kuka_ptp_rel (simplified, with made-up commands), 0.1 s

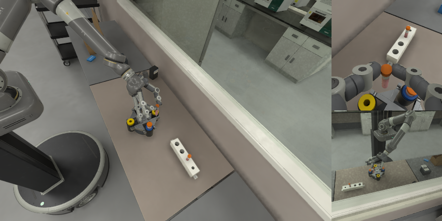R joints -33 56 -65 119 -65 4 -138, 559 -374 218, 22 -81 -54, -96 -27 1, 13, tips 0 -20 175, 30 96 176, 0 16 177, -30 106 171. Torso joints 676. Camera 226 -703 788, 48 38 -79, 72 -69 11

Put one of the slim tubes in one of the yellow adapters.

PTP_REL {A1 0.02, A2 -0.62, A3 1.89, A4 -0.72, A5 -0.01, A6 2.44, A7 -0.78}
GRIP(0.4)
